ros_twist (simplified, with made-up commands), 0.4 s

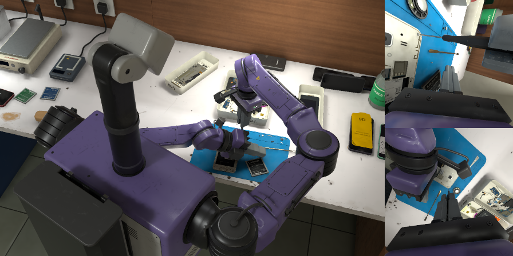R 536 -8 98, 0 0 -100, 41 91 0, 7. L 511 -94 33, 57 -67 -47, 23 -42 88, 0. Base. Camera -346 -445 1165, 54 39 -75, 58 -81 0

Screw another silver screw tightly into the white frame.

right_twist: {linear: {x: -0.001, y: -0.001, z: -0.008}, angular: {x: 0.00, y: 0.00, z: -1.28}}
right_gripper: {position: 0.000}
left_twist: {linear: {x: 0.000, y: 0.000, z: 0.000}, angular: {x: 0.00, y: 0.00, z: 0.00}}
left_gripper: {position: 0.000}
cmd_vel: {linear: {x: 0.000, y: 0.000}, angular: {z: 0.000}}
